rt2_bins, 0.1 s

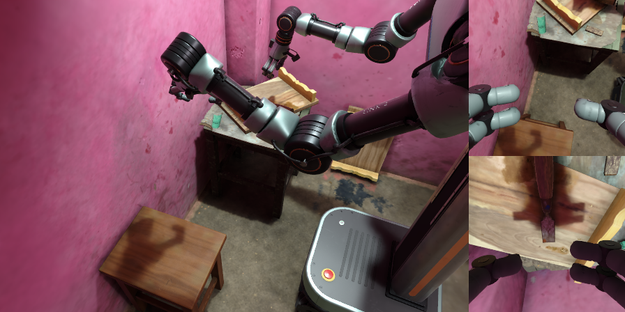R 568 -399 681, 20 -5 -98, 22 97 0, 42, tips 0 -31 130, 12 28 130, -12 28 130. L 618 83 876, 19 -49 -85, -98 -19 -11, 47, tips 0 33 130, 12 -31 130, -12 -31 130. Camera 227 703 1421, 29 -62 -73, -91 -41 -2

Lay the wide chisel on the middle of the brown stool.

0 128 128 128 128 128 128 166 128 128 128 128 128 128 128 128 128 132 125 131 127 125 120 158 128 128 128 128 128 128 128 128 128
